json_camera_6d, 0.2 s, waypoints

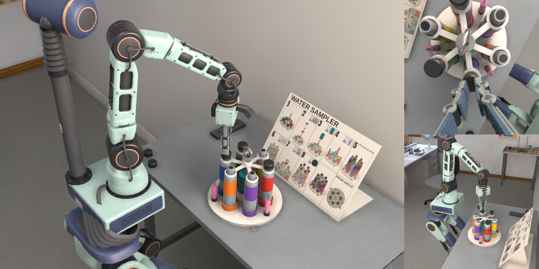R 82 43 1702, 0 80 60, -24 58 -78, 14. Base. Camera 1264, 0 -81 -59
{"arm": {"position": [0.082, 0.043, 1.702], "rotation": [0.970, 0.144, -0.196, -0.243, 0.578, -0.779], "gripper": 0.014}, "base": [0.000, 0.000, 0.000]}

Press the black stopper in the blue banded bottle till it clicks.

{"arm": {"position": [0.067, 0.029, 1.703], "rotation": [0.968, 0.140, -0.209, -0.251, 0.572, -0.781], "gripper": 0.014}, "base": [0.000, 0.000, 0.000]}
